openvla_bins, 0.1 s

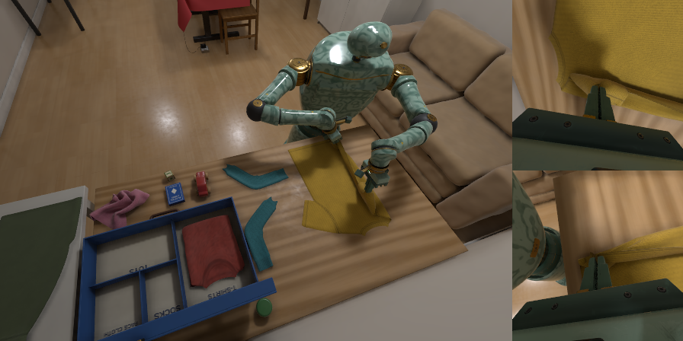R 396 -153 1147, 50 32 80, 30 80 -52, 3. L 463 77 958, 9 70 70, -19 -68 71, 2. Base. Camera 1677, 4 -54 -84

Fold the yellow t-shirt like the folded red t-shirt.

127 128 128 129 130 127 2 127 129 128 128 129 128 2 128 128 128
